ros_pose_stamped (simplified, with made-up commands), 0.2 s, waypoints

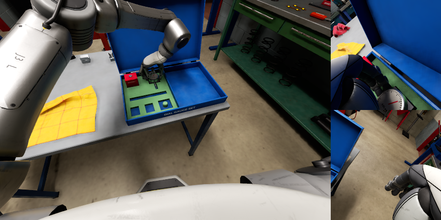R 467 -487 1218, 0 0 -100, 100 0 0, 104, tips 9 -10 133, 25 112 135, 7 113 135, -11 113 131. L 643 -19 855, 2 0 -100, -11 -99 -1, 48, tips 13 -17 134, 26 -82 136, 7 -81 135, -11 -46 60. Base. Head -8 54. Camera 127 -13 1270, 58 -8 -81, -14 -99 0
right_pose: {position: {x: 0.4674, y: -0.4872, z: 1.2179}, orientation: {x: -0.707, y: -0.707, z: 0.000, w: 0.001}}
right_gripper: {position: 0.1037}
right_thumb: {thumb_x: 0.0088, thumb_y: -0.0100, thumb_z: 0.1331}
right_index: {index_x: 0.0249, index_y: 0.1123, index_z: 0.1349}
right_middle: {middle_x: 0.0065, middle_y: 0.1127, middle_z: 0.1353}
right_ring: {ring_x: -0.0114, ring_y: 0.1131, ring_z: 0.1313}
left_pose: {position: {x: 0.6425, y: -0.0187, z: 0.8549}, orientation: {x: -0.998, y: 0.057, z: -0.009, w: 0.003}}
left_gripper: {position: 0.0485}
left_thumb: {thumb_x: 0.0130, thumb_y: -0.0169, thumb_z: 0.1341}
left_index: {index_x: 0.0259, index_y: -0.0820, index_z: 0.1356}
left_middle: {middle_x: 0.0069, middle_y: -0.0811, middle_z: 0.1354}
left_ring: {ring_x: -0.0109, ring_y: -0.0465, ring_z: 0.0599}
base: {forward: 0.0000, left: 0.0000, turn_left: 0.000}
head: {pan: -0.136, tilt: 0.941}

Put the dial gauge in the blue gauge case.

right_pose: {position: {x: 0.4673, y: -0.4872, z: 1.2179}, orientation: {x: -0.707, y: -0.707, z: 0.000, w: 0.001}}
right_thumb: {thumb_x: 0.0088, thumb_y: -0.0099, thumb_z: 0.1331}
right_index: {index_x: 0.0249, index_y: 0.1122, index_z: 0.1349}
left_pose: {position: {x: 0.6426, y: -0.0187, z: 0.8543}, orientation: {x: -0.998, y: 0.057, z: -0.009, w: 0.002}}
left_gripper: {position: 0.0339}
left_thumb: {thumb_x: 0.0146, thumb_y: -0.0435, thumb_z: 0.1286}
left_index: {index_x: 0.0244, index_y: -0.0681, index_z: 0.1331}
left_middle: {middle_x: 0.0068, middle_y: -0.0696, middle_z: 0.1324}
left_ring: {ring_x: -0.0109, ring_y: -0.0463, ring_z: 0.0602}
base: {forward: 0.0000, left: 0.0001, turn_left: 0.000}
head: {pan: -0.138, tilt: 0.939}
